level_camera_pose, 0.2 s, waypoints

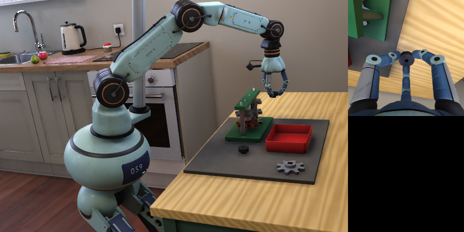R 346 476 1589, -1 100 0, 58 1 81, 29, tips 0 -21 146, 21 12 147, -20 12 146. Base. Camera 587, -4 31 95, 99 12 0
R586619647499600500558501581029t500500500i500500500m500500500 B500500500

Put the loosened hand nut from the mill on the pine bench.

R591629650500600501587500549014t500510496i486492494m514493494
